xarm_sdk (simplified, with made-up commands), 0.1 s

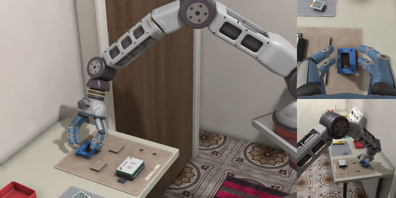R 990 -255 44, 45 34 -82, 60 -80 0, 61, tips 18 -38 146, 18 38 147, -18 38 146, -18 -38 147. Camera 1392 1053 970, -38 -78 -49, -89 46 -4
arm.set_servo_cartesian([990.2, -255.1, 43.9, 179.9, -34.4, 37.2])
arm.set_gripper_position(408)
arm.move_thumb(18.4, -38.4, 146.3)
arm.move_index(18.4, 38.2, 146.6)
arm.move_middle(-18.4, 38.3, 146.2)
arm.move_ring(-18.4, -38.5, 146.6)

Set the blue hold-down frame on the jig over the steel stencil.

arm.set_servo_cartesian([989.8, -254.2, 33.9, 179.9, -34.5, 37.2])
arm.set_gripper_position(411)
arm.move_thumb(18.4, -38.6, 146.3)
arm.move_index(18.4, 38.5, 146.6)
arm.move_middle(-18.4, 38.7, 146.2)
arm.move_ring(-18.4, -39.0, 146.6)
